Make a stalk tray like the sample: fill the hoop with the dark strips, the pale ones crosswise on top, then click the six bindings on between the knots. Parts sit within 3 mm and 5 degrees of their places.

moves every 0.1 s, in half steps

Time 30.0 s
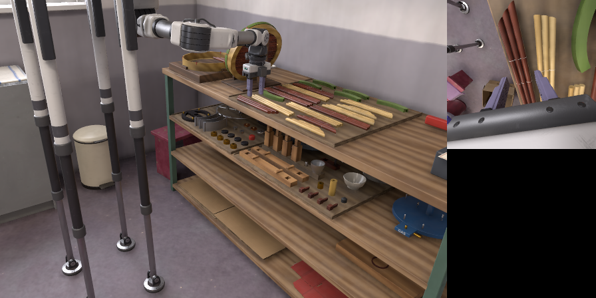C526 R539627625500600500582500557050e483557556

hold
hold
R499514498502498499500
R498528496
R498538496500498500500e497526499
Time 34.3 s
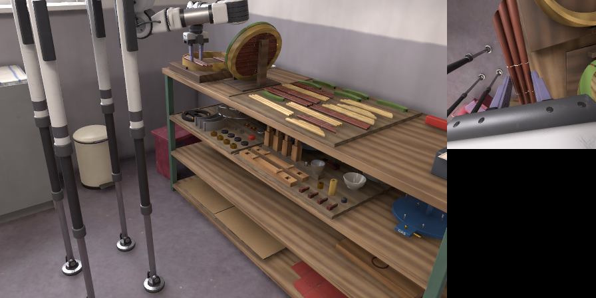C526 R474610704500600499589500546038e517544624

R501498577502568499500
R504500563502570499500
R506500556502572499500
R508500555500572500500
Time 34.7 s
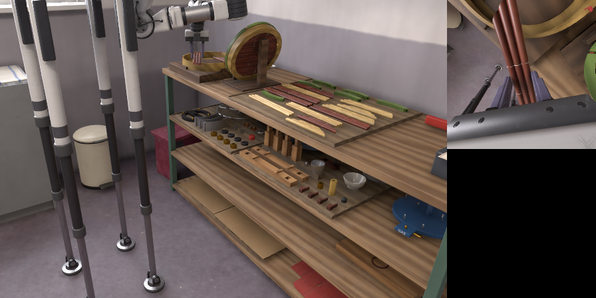C526 R475610717500600500600500498038e516542637

R510498556500572500500
R512500556500572500500e494504544
R514500555502572499500e493500540
R513500553502570499500e491498541
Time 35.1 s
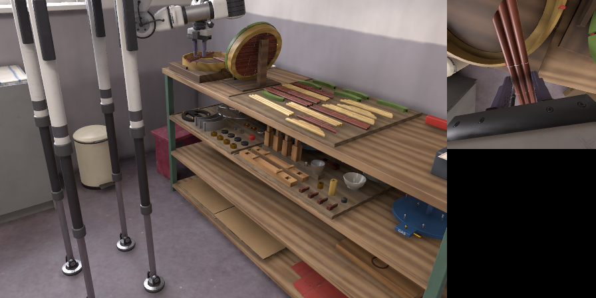C526 R478610728500600500587500450038e514542646

R516498554500570500500e489496541
R516498554500572500500e489500541
R518500553500572500500
R519500551502570499500
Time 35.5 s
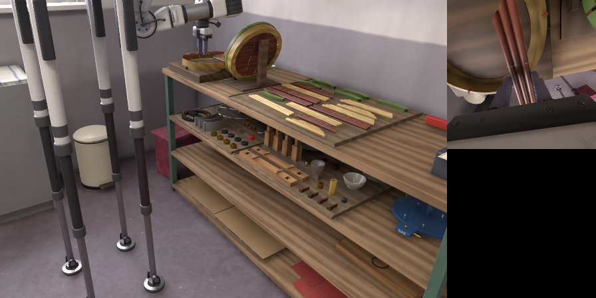C526 R481610738500600500557500418038e512542655

R521500552502570499500
R521498552500572500500
R521498552500572500500
R523500551499570498500
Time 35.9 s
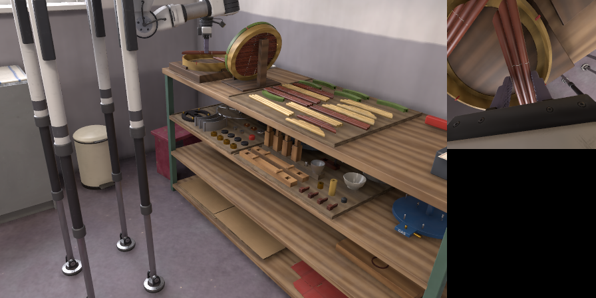C526 R485610748500600500510500401038e509541663

R525500550499570498500
R525498550500572500500
R526500548502572499500
R527500550502570499500
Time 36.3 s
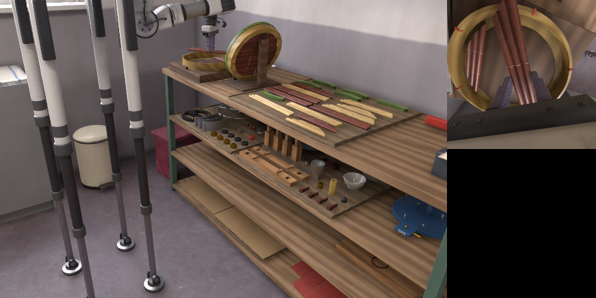C526 R491610760500600500455500410038e505541671

R529500551502570499500
R531504554500568500500
R538512562500558500500
R543518567500542500500
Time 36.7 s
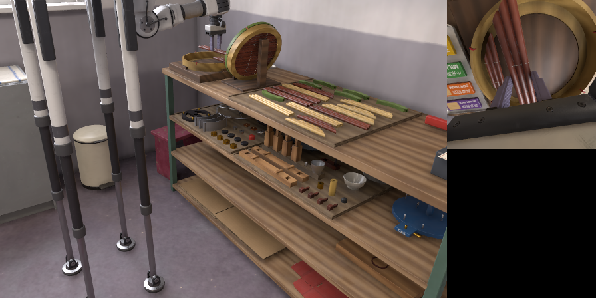C526 R498611771500600499421499438038e499543680

R531526548502522499500
R515532522
R505522507
hold
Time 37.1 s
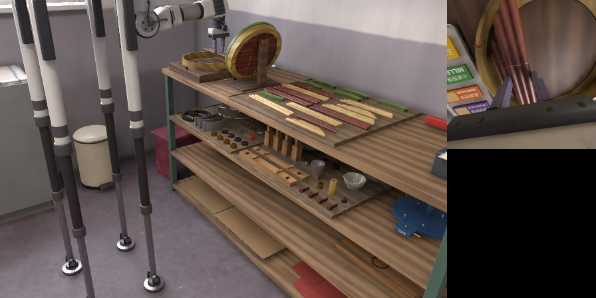C526 R501616776500600500418500443038e495548686

R500500500500500500500
hold
hold
R502502499
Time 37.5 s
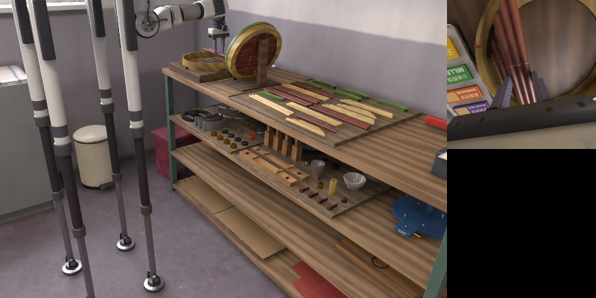C526 R501616776500600500418500443038e495548686

R502506499
R502514499
R502520499
R500528500
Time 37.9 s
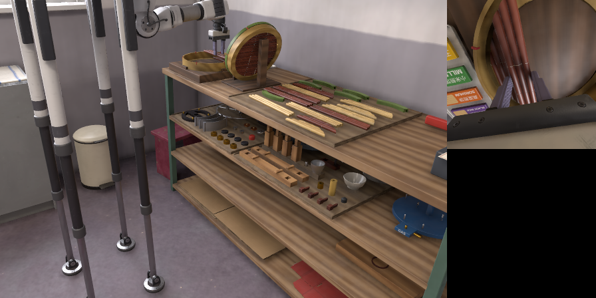C526 R502619775500600500418500443038e495549687

R500534500
R500536500
R503530501
R510518509
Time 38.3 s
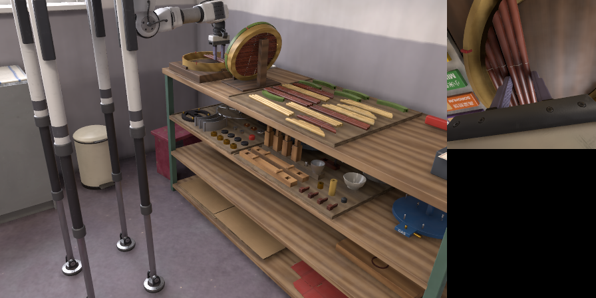C526 R502626776500600500418500443038e495552687

R519508514
R521504515
R516500513
hold
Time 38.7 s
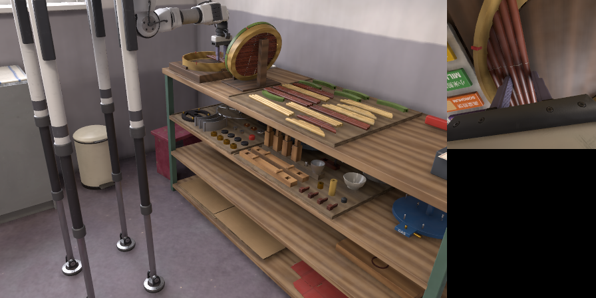C526 R505626778500600500418500443038e492554690

R503500501
hold
hold
hold
R500500500500500500510
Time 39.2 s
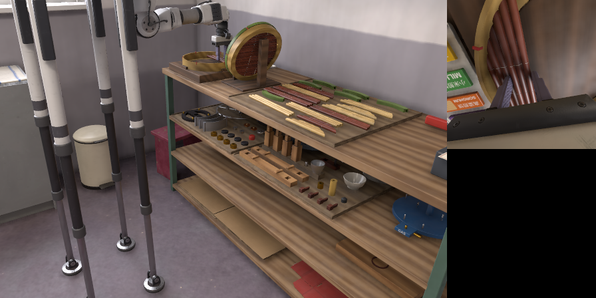C526 R506627778500600500418500443038e492554690

R500500500500500500504
hold
hold
hold
